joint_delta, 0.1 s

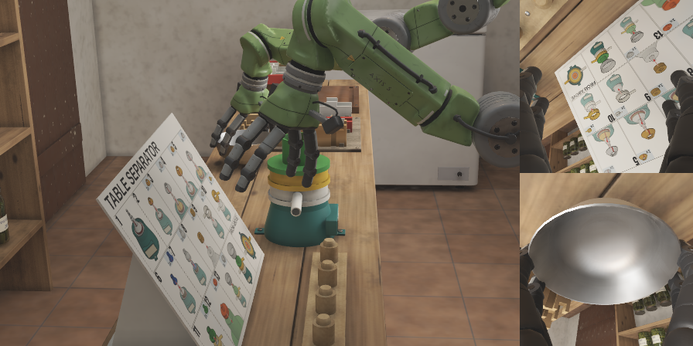R joints 23 43 10 38 146 89 90, 666 -483 58, 20 -23 -95, 75 66 0, 126, tips 19 -74 145, 18 73 146, -18 76 145, -18 -77 145. L joints 0 -11 60 80 126 139 -4, 549 197 199, 34 0 -94, 61 76 22, 126, tips 18 74 147, 18 -74 146, -18 -74 146, -18 74 146. Torso joints 736. Base. Camera 444 1362 594, 10 -94 -32, -100 -9 -3

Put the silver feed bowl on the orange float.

R489431577566465596441489t500507503i500487504m500481505r500522507 L501498501502500501499500t500499500i500500500m500500500r500500500 B500500500
